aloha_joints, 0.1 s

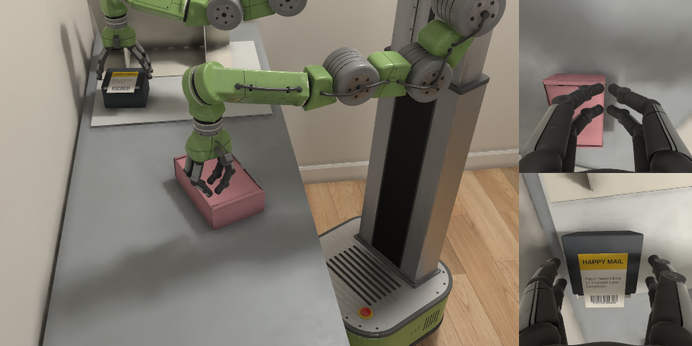R joints 40 47 14 43 132 132 -55, 539 -579 100, 0 0 -100, -84 55 0, 126, tips 18 -74 147, 18 71 148, -18 72 148, -18 -72 148. L joints -17 29 56 19 134 128 -34, 623 33 134, 3 -1 -100, 100 -9 3, 5, tips 18 11 146, 18 -10 147, -18 -10 146, -18 10 146. Torso joints 709. Base. Camera 1112 911 987, -45 -63 -63, -82 58 0
[-0.293, 0.502, 0.982, 0.331, 2.343, 2.234, -0.595, 0.04, 0.018, 0.011, 0.146, 0.018, -0.010, 0.147, -0.018, -0.010, 0.146, -0.018, 0.010, 0.146, 0.693, 0.824, 0.246, 0.758, 2.298, 2.301, -0.956, 1.00, 0.018, -0.074, 0.147, 0.018, 0.071, 0.148, -0.018, 0.072, 0.148, -0.018, -0.072, 0.148, 0.709, 0.000, 0.000, 0.000]

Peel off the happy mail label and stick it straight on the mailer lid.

[-0.293, 0.500, 0.984, 0.331, 2.343, 2.235, -0.596, 0.04, 0.018, 0.011, 0.146, 0.018, -0.010, 0.147, -0.018, -0.010, 0.147, -0.018, 0.010, 0.146, 0.692, 0.823, 0.296, 0.751, 2.246, 2.377, -0.998, 1.00, 0.018, -0.072, 0.147, 0.018, 0.071, 0.147, -0.018, 0.071, 0.147, -0.018, -0.072, 0.147, 0.709, 0.000, 0.000, 0.000]
